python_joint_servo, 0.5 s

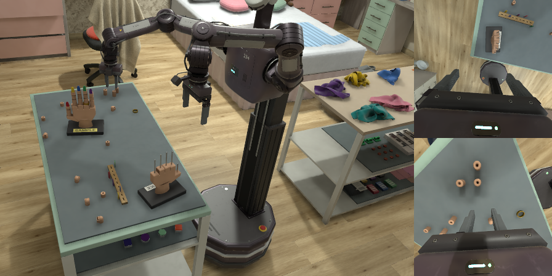R joints 99 56 -128 49 -70 24 33, 515 -574 954, 0 0 -100, -79 61 1, 38. L joints 147 24 -140 81 -84 52 126, 526 244 1266, 0 0 -100, 0 -100 0, 110. Torso joints 799. Base. Camera 1164 1171 1978, -49 -64 -59, -83 54 10
right.servo_j([1.735, 0.973, -2.236, 0.850, -1.218, 0.416, 0.578])
right.gripper.move(0.038)
left.servo_j([2.568, 0.418, -2.440, 1.406, -1.458, 0.908, 2.202])
left.gripper.move(0.110)
torso.move(0.799)
base.move(0.000, 0.000, 0.000)

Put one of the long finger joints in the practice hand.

right.servo_j([1.525, 0.958, -2.189, 0.603, -1.132, 0.511, 0.291])
left.servo_j([2.571, 0.414, -2.445, 1.399, -1.463, 0.915, 2.192])
torso.move(0.797)
